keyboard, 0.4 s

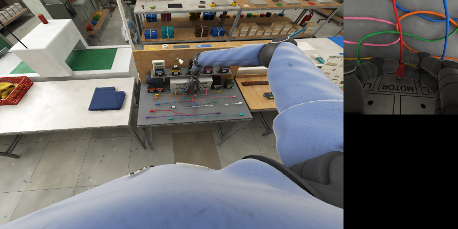R 185 845 760, -1 100 5, -99 0 -10, 5, tips 0 -15 158, 15 10 160, -15 15 160. Base. Camera 877, 0 85 52, 100 0 0

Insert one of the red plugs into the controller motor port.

> r1 w6 x5
